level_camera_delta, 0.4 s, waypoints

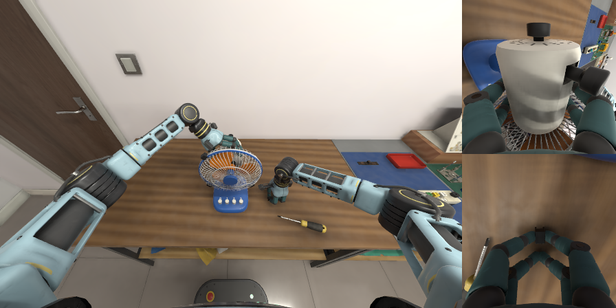R 202 666 342, 0 100 0, -17 0 99, 7, tips 19 -10 130, 19 13 131, -19 4 130, -19 -4 130. L -4 449 406, 65 75 -15, 76 -66 -1, 81, tips 19 47 131, 19 -50 131, -19 -49 131, -19 48 132. Base. Head 0 47. Camera 681, 0 73 68, 100 0 0

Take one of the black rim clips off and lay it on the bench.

R500497501501500500501t500498500i500502500m500502500r500498500 L500503500501500500486t500456490i500565478m500566477r500436477 B501501500
